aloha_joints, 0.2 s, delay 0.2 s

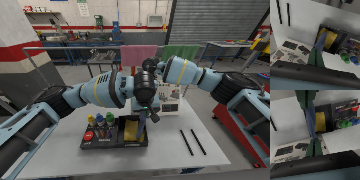R joints 99 22 -88 81 -81 89 -122, 490 -77 1079, -9 13 -99, 0 99 13, 4. L joints 91 6 -79 103 73 -95 96, 380 -75 1085, 22 -14 -97, -1 99 -15, 4. Torso joints 516. Base. Camera 99 -4 1454, 79 -4 -62, -5 -100 0
[1.591, 0.102, -1.374, 1.799, 1.267, -1.653, 1.677, 0.03, 1.730, 0.391, -1.528, 1.417, -1.409, 1.560, -2.122, 0.03, 0.516, 0.000, 0.000, 0.000]

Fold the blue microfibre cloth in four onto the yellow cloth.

[1.589, 0.059, -1.393, 1.764, 1.256, -1.660, 1.683, 0.04, 1.726, 0.408, -1.541, 1.435, -1.421, 1.567, -2.121, 0.03, 0.516, 0.000, 0.000, 0.000]
